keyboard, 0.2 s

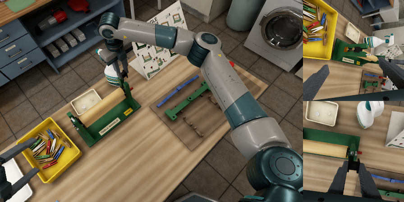R -161 711 550, 0 100 -1, 73 0 68, 28. L -456 695 166, 25 62 74, 20 -79 58, 128. Base. Camera 994, -3 87 49, 100 4 0

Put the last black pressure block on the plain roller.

R> a2 f9 s1 x28
